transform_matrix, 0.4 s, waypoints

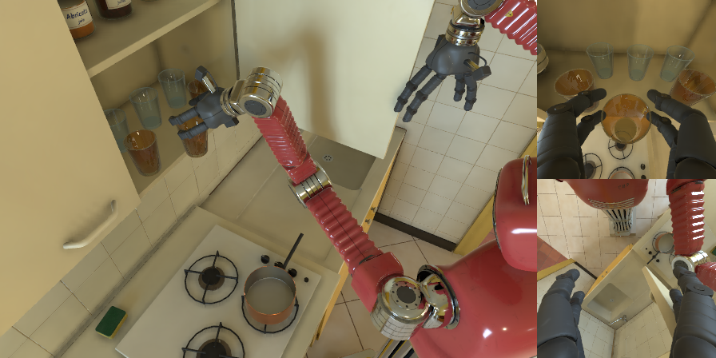R 322 63 1778, 0 0 -100, 0 100 0, 126, tips 18 -74 147, 18 74 147, -18 74 147, -18 -74 147. L 501 580 1723, 59 60 -54, 72 -70 0, 56, tips 18 36 147, 18 -36 146, -18 -39 147, -18 39 147. Camera -200 576 2232, 66 -18 -73, -27 -96 0
right matrix: -1.000 0.001 -0.001 0.322 0.001 1.000 0.001 0.063 0.001 0.001 -1.000 1.778; gripper: 0.126; thumb: 0.018 -0.074 0.147; index: 0.018 0.074 0.147; middle: -0.018 0.074 0.147; ring: -0.018 -0.074 0.147
left matrix: 0.375 0.718 0.586 0.501 0.391 -0.696 0.602 0.580 0.840 0.003 -0.542 1.723; gripper: 0.056; thumb: 0.018 0.036 0.147; index: 0.018 -0.036 0.146; middle: -0.018 -0.039 0.147; ring: -0.018 0.039 0.147

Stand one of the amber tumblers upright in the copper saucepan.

right matrix: -1.000 0.001 0.000 0.321 0.001 1.000 0.001 0.062 0.000 0.001 -1.000 1.779
left matrix: 0.377 0.714 0.590 0.501 0.390 -0.700 0.598 0.578 0.840 0.004 -0.543 1.724; thumb: 0.018 0.036 0.146; middle: -0.018 -0.015 0.142; ring: -0.018 0.015 0.142
